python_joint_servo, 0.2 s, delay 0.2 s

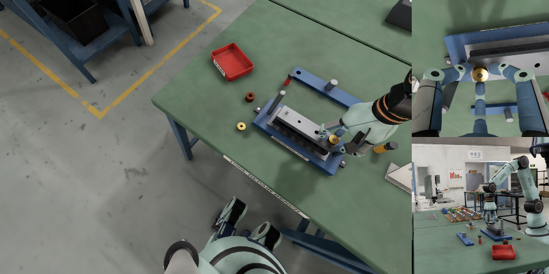R joints -11 3 113 -3 53 -41, 380 71 82, 0 0 -100, 60 80 0, 33, tips 0 -25 146, 20 13 146, -22 12 147. Torso joints 160. Base. Camera 26 245 534, 28 23 -93, 62 -78 0
arm.servo_j([-0.189, 0.044, 1.981, -0.050, 0.927, -0.710])
arm.gripper.move(0.033)
arm.move_thumb(0.000, -0.025, 0.146)
arm.move_index(0.020, 0.013, 0.146)
arm.move_middle(-0.022, 0.012, 0.147)
torso.move(0.160)
base.move(0.000, 0.000, 0.000)

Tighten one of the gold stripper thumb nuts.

arm.servo_j([-0.188, 0.044, 1.981, -0.048, 0.926, -0.715])
arm.gripper.move(0.025)
arm.move_thumb(0.000, -0.020, 0.146)
arm.move_index(0.018, 0.010, 0.146)
arm.move_middle(-0.018, 0.010, 0.147)
